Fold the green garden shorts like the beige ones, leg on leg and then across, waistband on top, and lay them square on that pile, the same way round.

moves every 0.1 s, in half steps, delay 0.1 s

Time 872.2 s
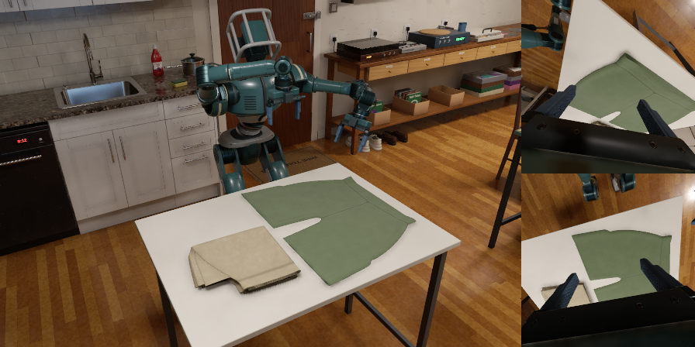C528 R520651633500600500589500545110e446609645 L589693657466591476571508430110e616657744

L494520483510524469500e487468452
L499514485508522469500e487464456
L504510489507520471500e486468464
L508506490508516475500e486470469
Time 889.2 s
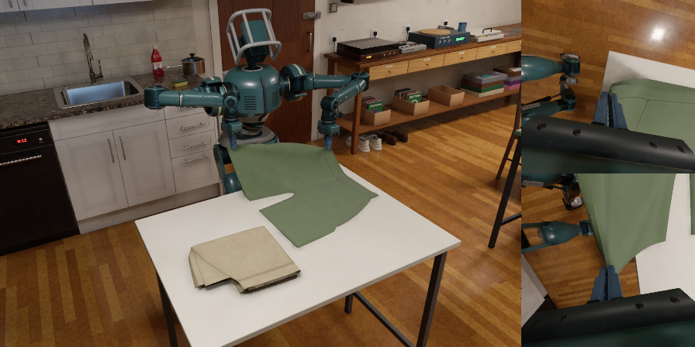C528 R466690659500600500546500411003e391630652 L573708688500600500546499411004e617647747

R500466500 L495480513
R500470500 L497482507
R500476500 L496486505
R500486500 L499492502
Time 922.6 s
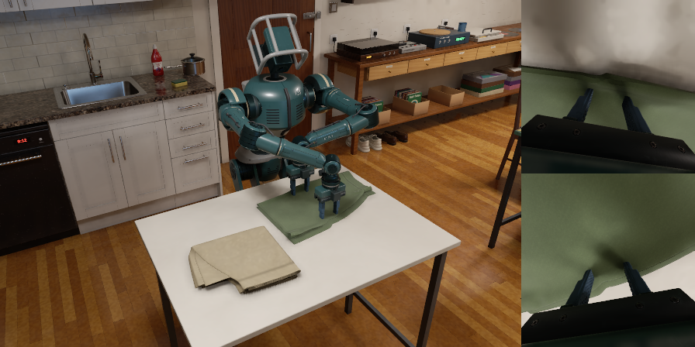C528 R560728582500600500588500548054e489649591 L537729625500600500588500548053e605654647

R500506500 L500506500
R500508500 L500508500
R500508500500498500497 L500506500
R500508500500498500508 L500506500500500500497
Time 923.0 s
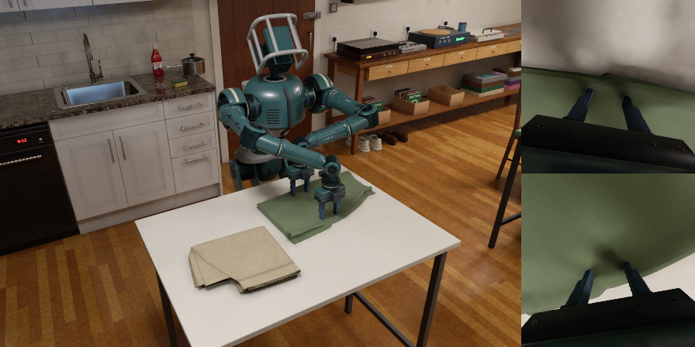C528 R560729582500600500588500548053e490650591 L537730625500600500588500548053e604654647

R500508500 L500506500500500500509
L500508500
hold
R500508500
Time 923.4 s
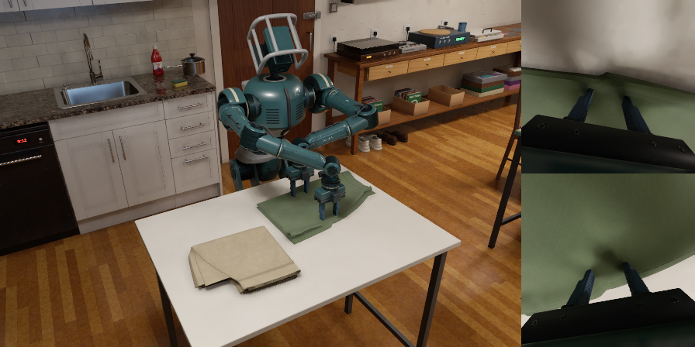C528 R560730582500600500588500548052e490650591 L536731625500600500588500548052e604655647

hold
hold
hold
L500508500
hold
L500506500
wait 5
R500508500500500500495 L502506501500500500495
hold
hold
R498506499 L500506500
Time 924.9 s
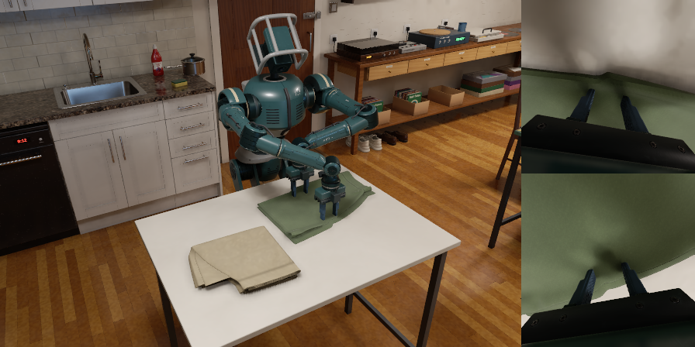C528 R560730582500600500588500548048e490650591 L537731625500600500588500548047e604655647

R498508499500500500495 L500506500502500501495
hold
hold
hold
R500508500501500503496 L500508500500500500495
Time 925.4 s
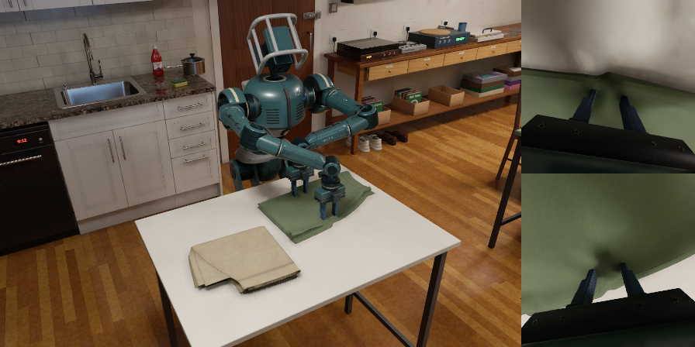C528 R560730582501600500588500548043e490650591 L537731625500600500588500548043e604655647

hold
hold
L502506501
R498508499500500500495 L502506501502500501495
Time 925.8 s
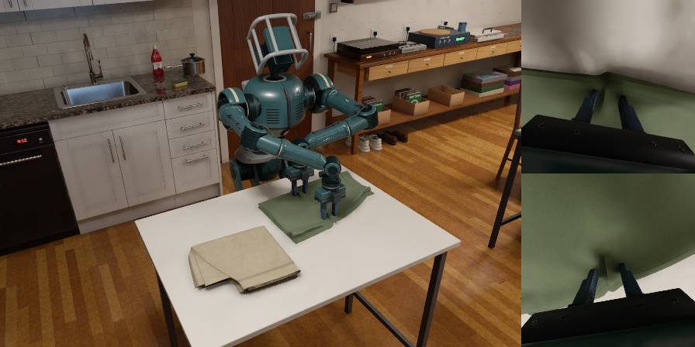C528 R560730582500600500588500548039e490650591 L536731625500600500588500548038e604655646

hold
hold
hold
R500508500500500500495 L500508500500500500495
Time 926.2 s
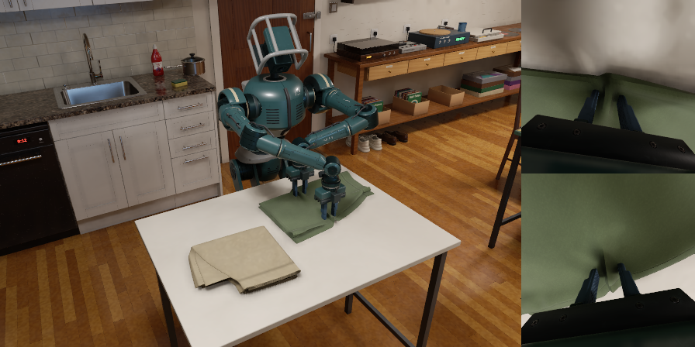C528 R560730582500600500588500548035e490650591 L537731625500600500588500548034e604655647

hold
hold
hold
R498508499500500500495 L502506501500500500495
hold
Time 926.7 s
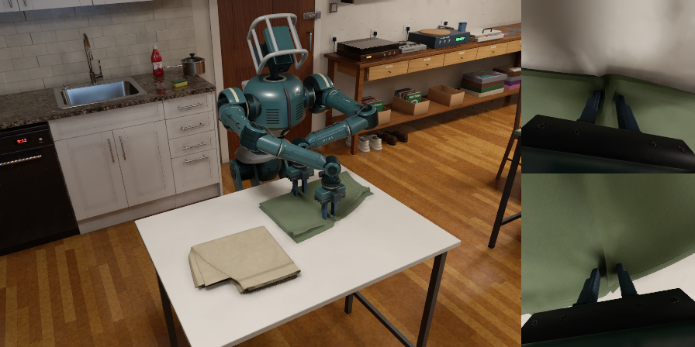C528 R560730582500600500588500548030e490650591 L536731625500600500588500548030e604655647

hold
hold
R498508499502500501495 L502508501503498499495
hold
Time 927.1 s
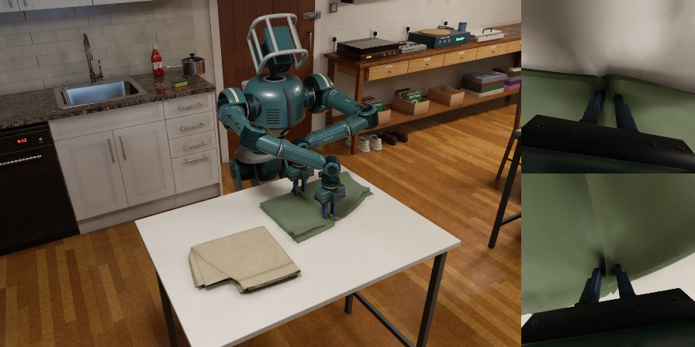C528 R560730582500600500587500548023e490650591 L536731625500600500588500548021e604655647

hold
L502506501500500500500
R498508499499500502494 L502508501500500500495
hold
hold
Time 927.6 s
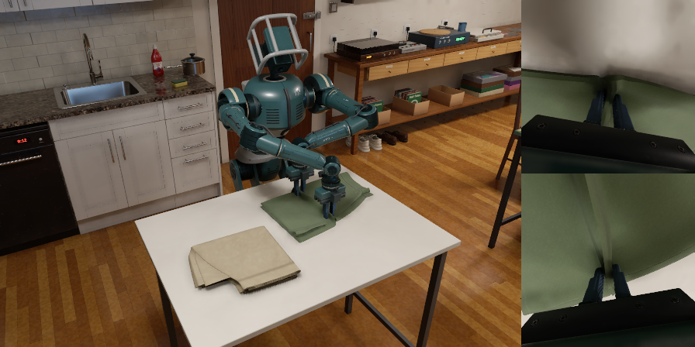C528 R560729582500600500587500548017e490650591 L536731625500600500588500548018e604655647

L502506501
R499508502500500500495 L502506501503500499494
hold
L500508500500500500500
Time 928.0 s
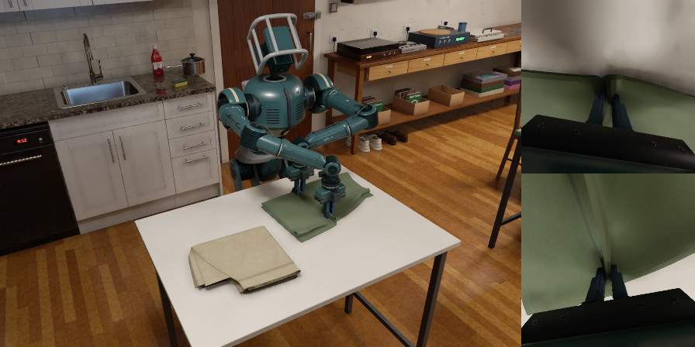C528 R560730582500600500587500548013e490650591 L537731625500600500588500548014e604655647

hold
R498508499502500501496 L502508501500500500494
hold
L500508500
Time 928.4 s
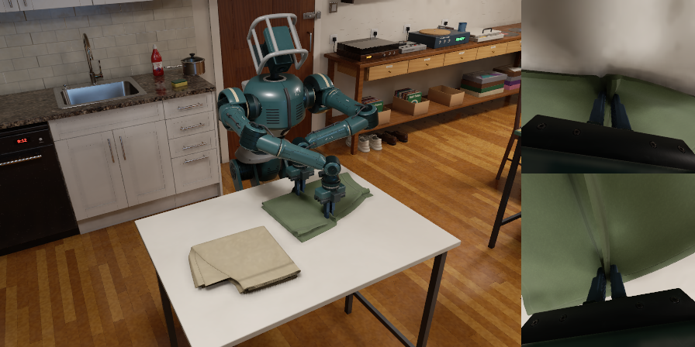C528 R560730582500600500587500549010e490650591 L537731625500600500588500548012e604655647

hold
R500508500500502500496
L500506500503500499490
hold
L500508500500500500495
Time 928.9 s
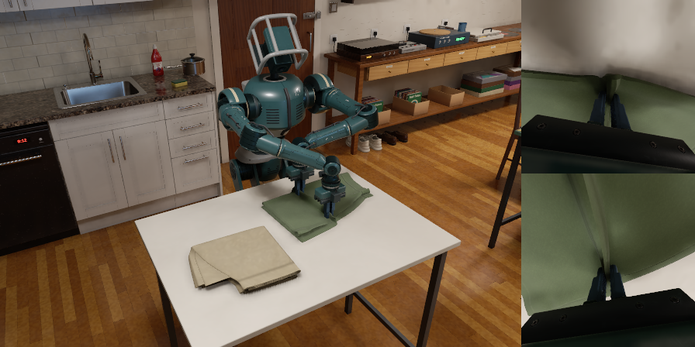C528 R560730582500600500588500548009e490650591 L536730625500600500588500548011e604655647

L502508501500500500495
L502506501500500500494
hold
hold
L502508501
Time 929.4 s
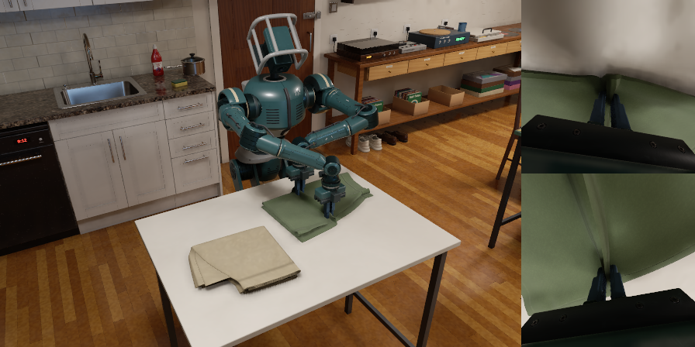C528 R560730582500600500588500548009e490650591 L537731625500600500588500548011e604655647

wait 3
R498500499 L502498501
R498490499 L501488503
R501480498 L499480502
R501470498 L500474500
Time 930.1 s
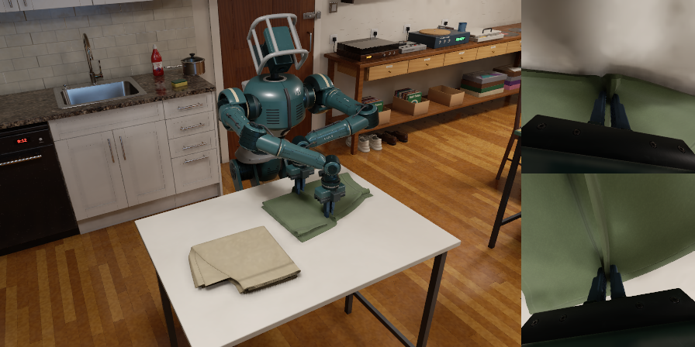C528 R560728582500600501588500548009e489649591 L537729625500600500588500548010e605654647

R501466498 L500468500
R501464498 L501464503502500501500
R503460499 L501460503
R502458501 L499458502
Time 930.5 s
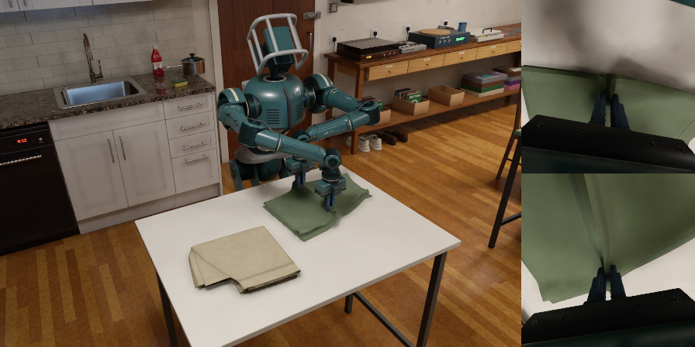C528 R560721581500600501588500548009e488646591 L537721625500600500588500548009e605651647

R501454498498498499500 L499456502501500498500
R501452498 L499454502
R501450498 L499452502e501468503
R501450498 L499450502
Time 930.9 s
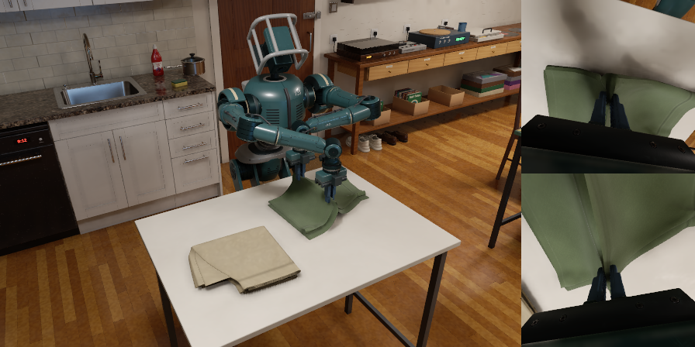C528 R560711582500600500587500549009e487641591 L537711625501600500588499548009e606646647

R501446498 L499448502
R501446496 L499448502
R501444496 L500446500
R501444496 L499448502
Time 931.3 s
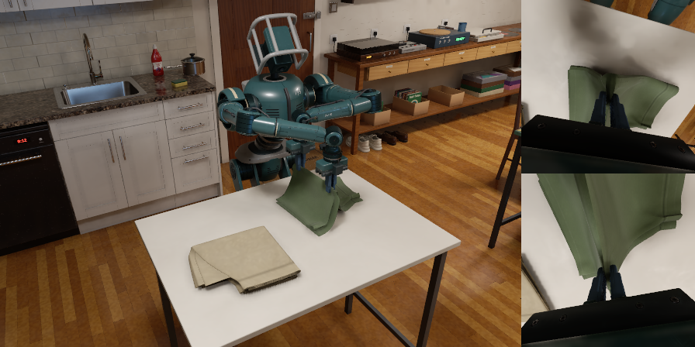C528 R560699581500600500587500549009e486635591 L537700625500600500588499548009e606639648

R501444496 L499446502
R501444496 L500446500
R503444497 L500446500
R503444497e505470510 L499446502
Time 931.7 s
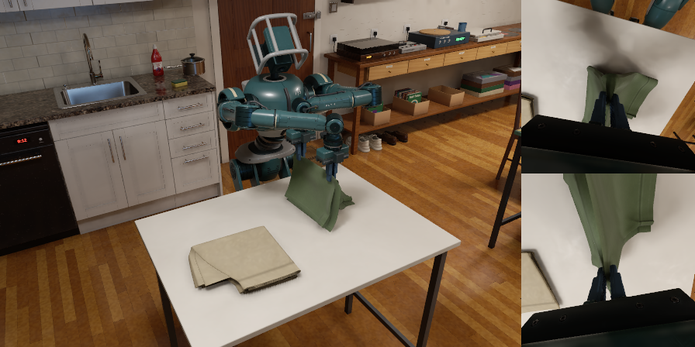C528 R560687581500600500587500549009e486630592 L537688625500600500588500548009e606633650

R501446496e505470510 L501448503
R501446496 L502448501
R503448497500502500500 L500450500e495472507
R503450497 L499452502e493468508
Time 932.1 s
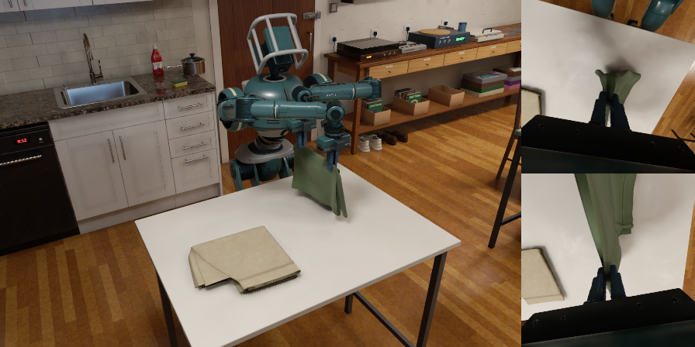C528 R561676581500600500587500549009e486624594 L537677625500600500588500548009e606628651

R503452497 L499454502e493474506
R501454496 L500456500
R501460496 L500460500
R501462496 L498464499
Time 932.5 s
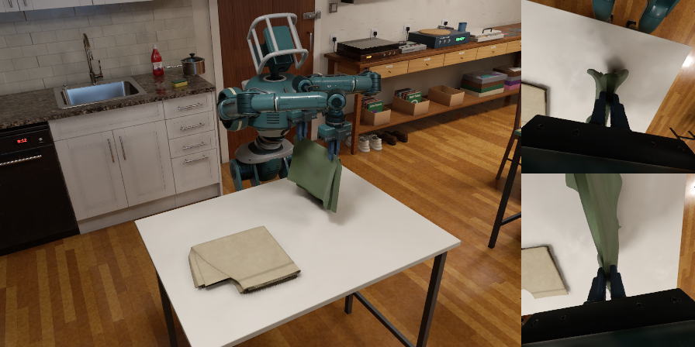C528 R561666581500600500588500548009e487620596 L537667625500600500588500548009e605622653

R503464497 L500468500503500499500
R503468497 L500468500
R501472496 L499472502
R501476496 L497478501
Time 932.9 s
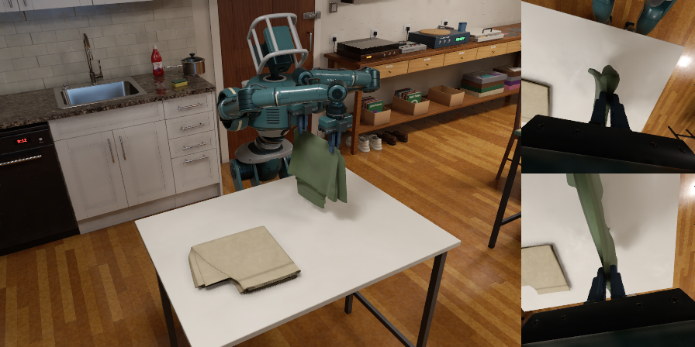C528 R561659581500600500588500548009e489617598 L538660624501600501588499548009e604619653

hold
R501496498
L499500502
hold
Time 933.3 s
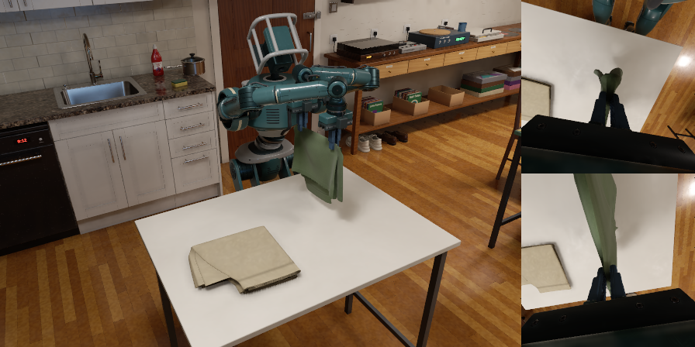C528 R561657581500600500588500548009e489616599 L538658624501600501588499548009e603618654

hold
hold
hold
hold
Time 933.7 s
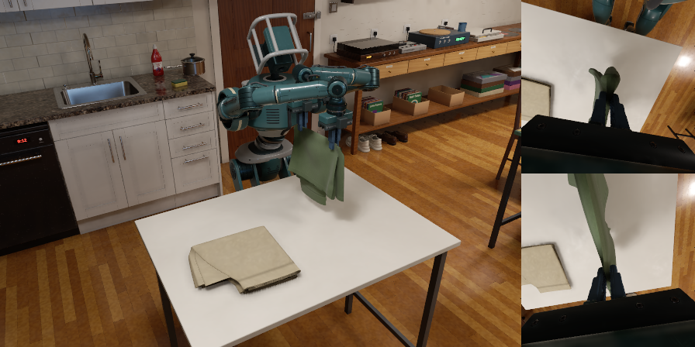C528 R561657581500600500588500548009e489616599 L538658625501600501588499548009e604618654

hold
hold
hold
hold
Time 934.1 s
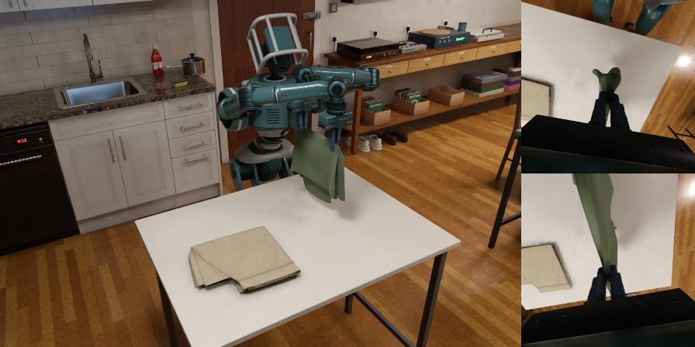C528 R561657581500600500588500548009e489616599 L538658625501600501588499548009e604618654

hold
hold
hold
hold
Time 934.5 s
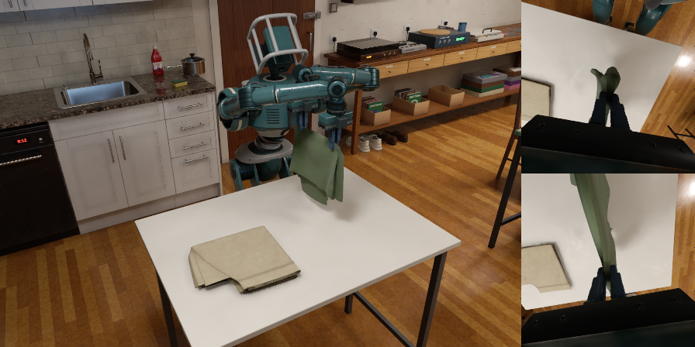C528 R561657581500600500588500548009e489616599 L538658625501600501588499548009e604618654

hold
hold
hold
hold
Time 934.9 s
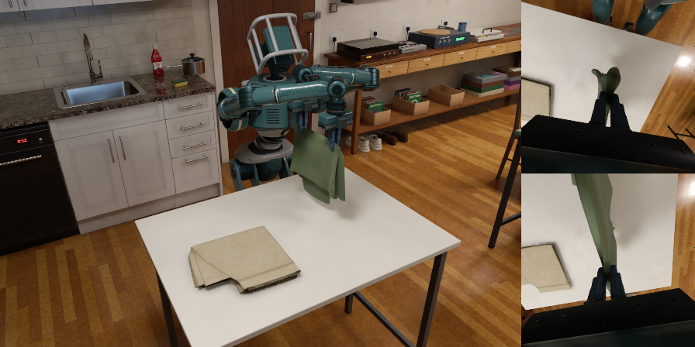C528 R561657581500600500588500548009e489616599 L538658625501600501588499548009e604618654

hold
hold
hold
hold
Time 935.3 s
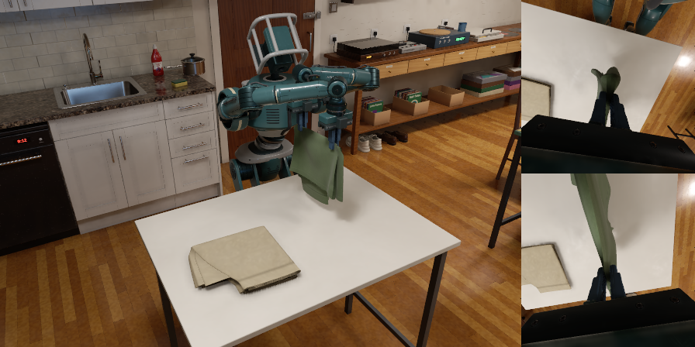C528 R561657581500600500588500548009e489616599 L538658625501600501588499548009e604618654

hold
hold
hold
hold
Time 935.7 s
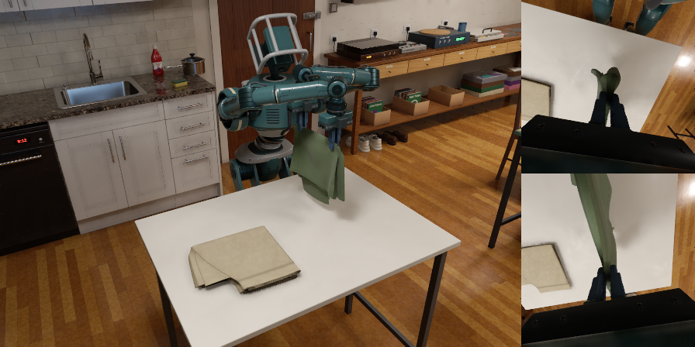C528 R561657581500600500588500548009e489616599 L538658625501600501588499548009e604618654

hold
hold
hold
hold
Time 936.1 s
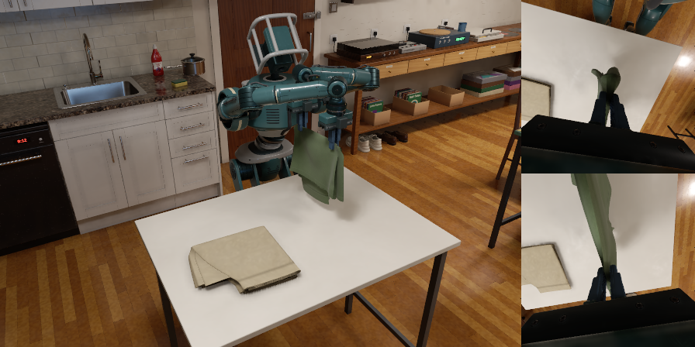C528 R561657581500600500588500548009e489616599 L538658625501600501588499548009e604618654

hold
hold
hold
hold
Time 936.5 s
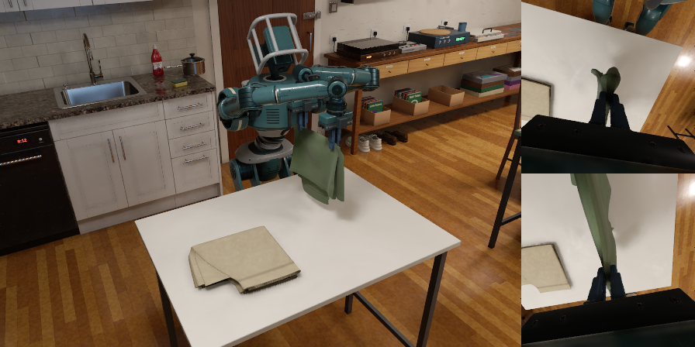C528 R561657581500600500588500548009e489616599 L538658625501600501588499548009e604618654

hold
hold
hold
hold
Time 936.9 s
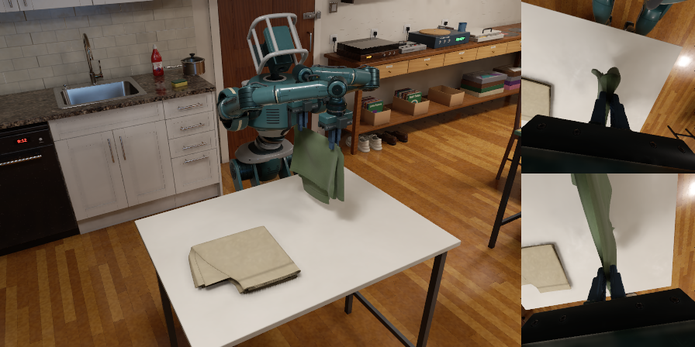C528 R561657581500600500588500548009e489616599 L538658625501600501588499548009e604618654

hold
hold
R500500496498506499500 L504500501499506502500
R496500494498510499500 L507500503499510502500
R492498493498514499500 L511500506502514501500
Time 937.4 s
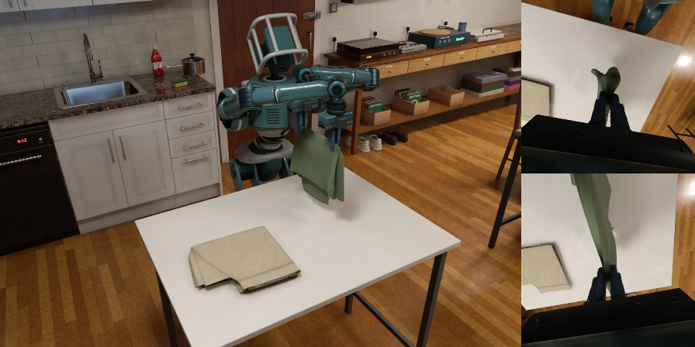C528 R561657581500600500588500547009e489616599 L538658625501600500588499547009e604618654

R489498494500516500500 L514498508502516501500
R489498494500520500500 L517498506500520500500
R489498494498522499500 L519500507500522500500e516494515
R487498495499524497500 L521500508500522500500e517484522
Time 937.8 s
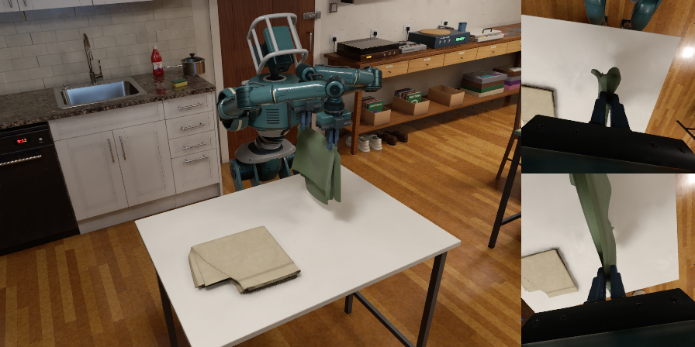C528 R559656580500600500593500537009e487616598 L541657626500600500593500536009e607619655

R482498495501524498500 L523498507501522498500e516490519
R482498495501526498500 L524496505501524498500e517502513
R482498497501528498500 L526498506501528498500e517506511
R481498499501528498500 L528498506501528496500e516496515
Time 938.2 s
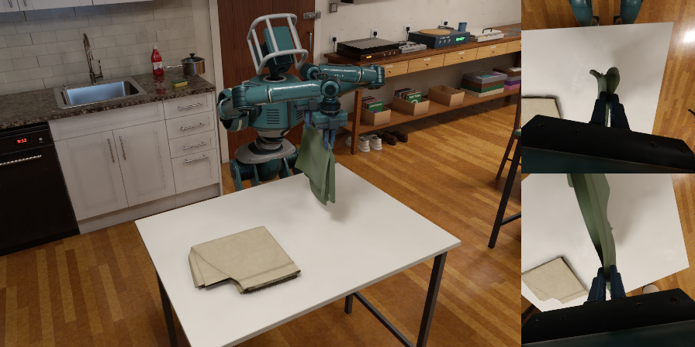C528 R556656579501600500598499520009e483615597 L546657627501600500598499520009e611618659

R478496500499528497500 L528498504501528496500e514486520
R478496500500530496500 L529496502501530496500e514490518
R480496503500532496500 L529496502500530496500e514492518
R479498505500532496500 L530496499500530494500e513486522
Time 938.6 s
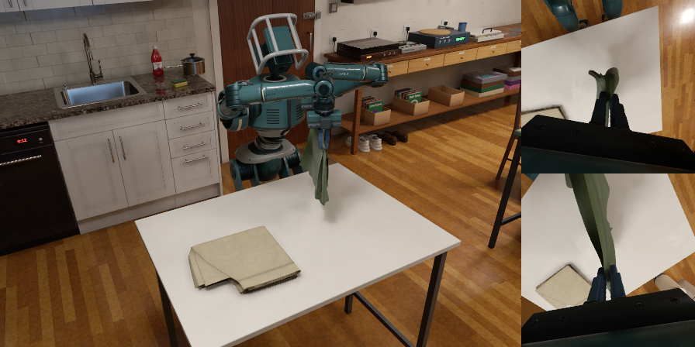C528 R551655579504600499600496499009e477613596 L552657628503600500600497498008e614616663

R478498507500530496500 L530496499500530494500e514490520
R477496509500532494500 L531496497498532493500e514500514
R479496509500532494500 L532498495498532493500e511496515
R479496511498532495500e466484506 L530498494498532493500e509488521
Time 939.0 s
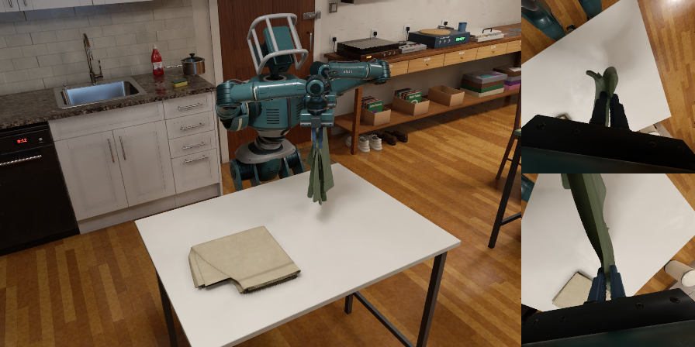C528 R547655580507600498597492475009e470612596 L558656628507600499597493475008e617615666

R480496514496532494500e467484509 L529496492497530492500e510492519
R482496514497530492500e467488507 L527494491497530492500e511502511
R482498514498530493500e467488507 L527496491497530492500e512504509
R482496514496530494500 L526498488497530492500e510496514
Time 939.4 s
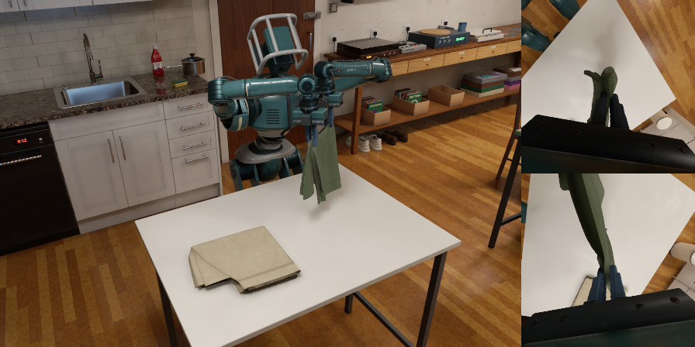C528 R542655583511599493588487454009e462609598 L565656627511599495588488454008e619614670

R483496517496530494500 L524498488497530492500e507488520
R485496518494530493500 L522496487495530492500e508492518
R488498519494528493500 L520496486494528493500e510498514
R488496519494526493500 L520496486494526493500e513506511
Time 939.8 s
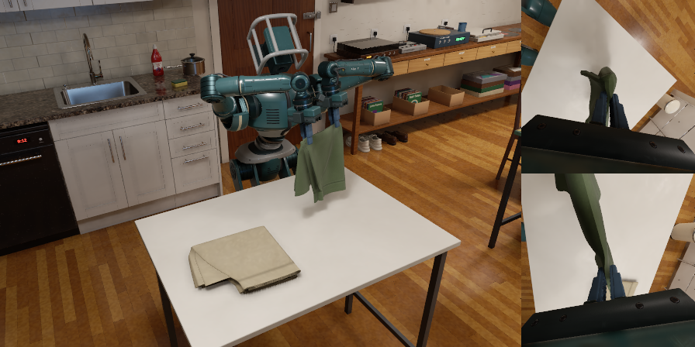C528 R539654586514598487575481436008e456606600 L570655624515598488574481436008e621613673

R489496517494526493500 L520496486494524493500e512508509
R490496515494526493500 L516498487493524495500
R490498515495524496500 L514498486493524495500
R492498516495520496500 L513498488493522495500
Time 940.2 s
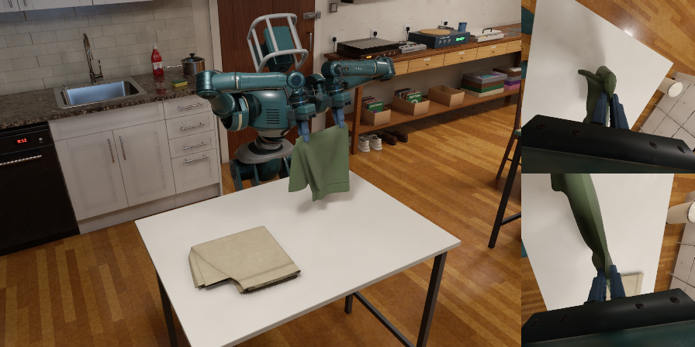C528 R536654590516597479560474424008e452603602 L574655621516597481560475424007e624614675

R494498517493518495500 L511498487493520495500
R494496515493518495500 L509496488493516495500
R497498514494516498500 L508496490493514495500
R498498512496514499500 L507498492494514498500
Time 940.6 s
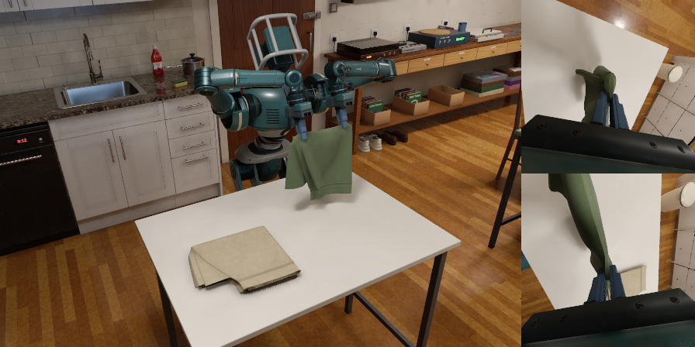C528 R535653594515595473547469418008e451601605 L577654618516595474547469417007e626616677

R497498507496512499500 L507500494496512499500
R498498506 L504500495
hold
hold
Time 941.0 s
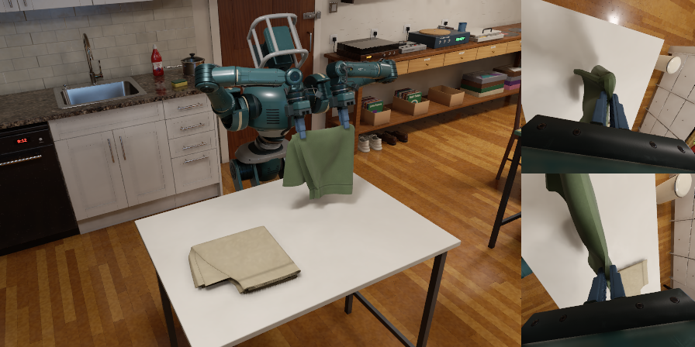C528 R534653595514594469540466415008e452599606 L578654617515594470540466415007e627617678

hold
hold
hold
L499498502
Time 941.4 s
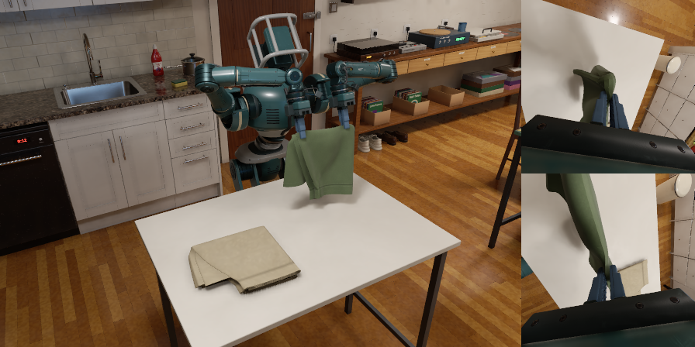C528 R534653596514594469541466415008e452599606 L578654617515594470540466415007e627617678

hold
hold
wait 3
R500500500499502497500 B499499500
B499497500
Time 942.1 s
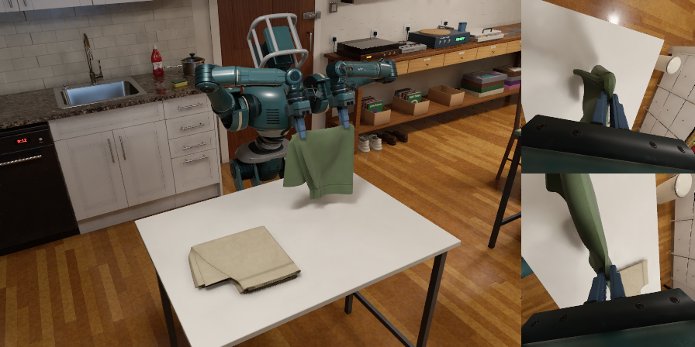C528 R534653596514594469541466415008e452599606 L578654617515594470540466415007e627617678

R498498499500500500500 B500494500
B501490500
L498500499 B501486500
B500483500
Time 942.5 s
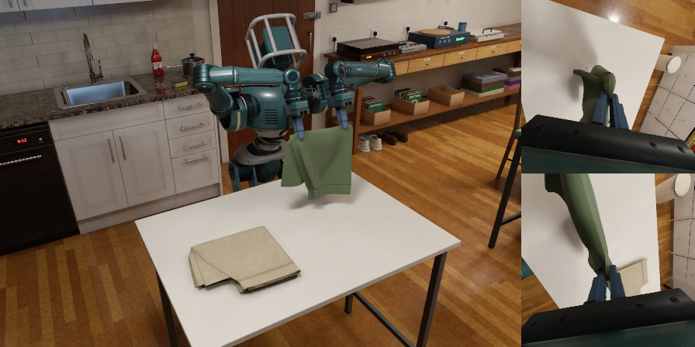C528 R532653594514594469540466415008e449599605 L576654616515594470540466415007e625617677

B500481500
B501478500
R500500500 B501476499
B501473499
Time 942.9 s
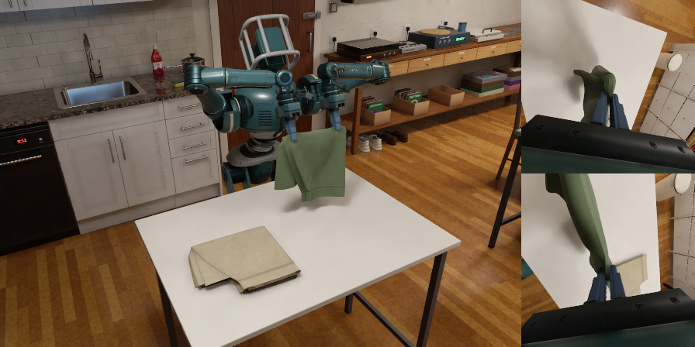C528 R525653591514594469540466415008e442599601 L568654612515594470540466415007e618617673

B501471500
B501469500
B501466500
B501464499
